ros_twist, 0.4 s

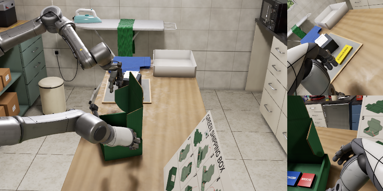R 678 -299 127, -5 67 -74, 99 -5 -11, 69, tips 12 8 134, 25 93 135, 6 93 135, -11 94 132. L 719 136 149, -1 0 -100, -52 -86 1, 66, tips 12 -10 134, 25 -92 135, 6 -92 135, -11 -92 132. Base. Camera 562 -1269 792, 19 88 -44, 98 -20 1

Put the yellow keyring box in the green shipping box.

right_twist: {linear: {x: 0.000, y: 0.000, z: 0.000}, angular: {x: 0.00, y: 0.00, z: 0.00}}
right_gripper: {position: 0.069}
right_thumb: {thumb_x: 0.000, thumb_y: 0.000, thumb_z: 0.000}
right_index: {index_x: 0.000, index_y: 0.000, index_z: 0.000}
right_middle: {middle_x: 0.000, middle_y: 0.000, middle_z: 0.000}
right_ring: {ring_x: 0.000, ring_y: 0.000, ring_z: 0.000}
left_twist: {linear: {x: 0.168, y: 0.132, z: -0.017}, angular: {x: 0.00, y: 0.01, z: 0.65}}
left_gripper: {position: 0.066}
left_thumb: {thumb_x: 0.000, thumb_y: 0.000, thumb_z: 0.000}
left_index: {index_x: 0.000, index_y: 0.000, index_z: 0.000}
left_middle: {middle_x: 0.000, middle_y: 0.000, middle_z: 0.000}
left_ring: {ring_x: 0.000, ring_y: 0.000, ring_z: 0.000}
cmd_vel: {linear: {x: 0.000, y: 0.000}, angular: {z: 0.000}}
